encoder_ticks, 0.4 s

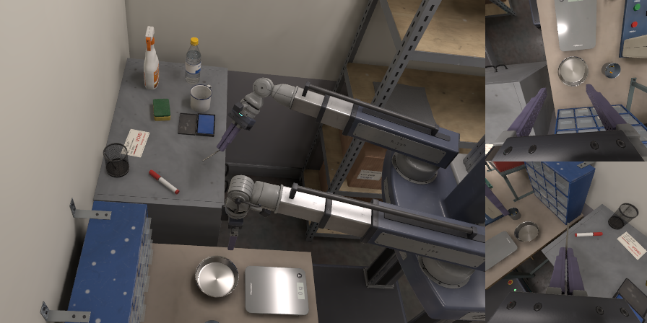R joints 19 71 71 39 -73 111, 676 -241 1099, 48 46 -74, 69 -72 0, 3. L joints -12 98 98 0 -90 12, 634 47 1038, 0 0 -100, 0 100 0, 80. Torso joints 787. Camera 756 697 2229, -10 -61 -78, -99 0 13
2270,71,71,2489,1222,3306,3,1913,98,98,2048,1024,2183,80,787

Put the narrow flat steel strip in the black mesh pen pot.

2256,95,95,2450,1289,3051,0,1913,98,98,2048,1024,2183,80,787
